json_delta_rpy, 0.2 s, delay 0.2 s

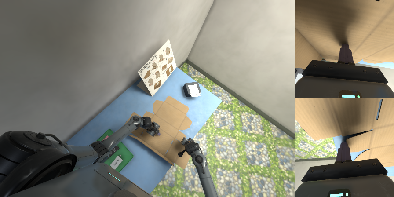R 366 -234 823, 26 -4 -96, 13 99 -1, 0. L 309 -15 820, -3 -53 -85, 100 -8 2, 0. Base. Camera 209 27 1775, 32 18 -93, 49 -87 0

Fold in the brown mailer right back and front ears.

{"right": {"position": {"x": 0.1, "y": 4.6, "z": 11.1}, "grip": 0.02}}
